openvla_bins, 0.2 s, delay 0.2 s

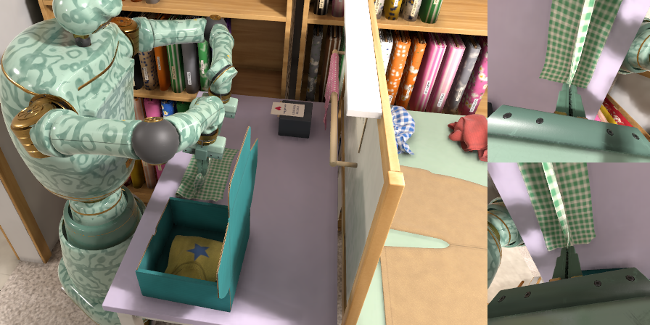R -121 23 1253, -12 74 66, 98 20 -4, 2. L -88 -105 1395, -11 74 66, -98 -19 4, 3. Base. Camera 944, 0 -75 -66

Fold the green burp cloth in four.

133 135 133 127 129 127 9 133 135 133 128 130 125 11 128 128 128
